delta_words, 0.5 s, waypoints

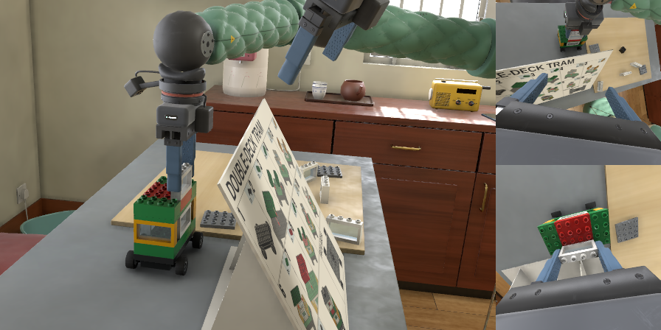R -89 297 868, 0 100 0, 18 0 98, 63. L 87 92 750, -32 87 38, 54 -16 83, 110. Base. Camera 440, 2 30 95, 100 -5 0

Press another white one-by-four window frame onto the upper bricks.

R up 6 tipaway 0 open 11 L right 1 tipaway 0 B500500500
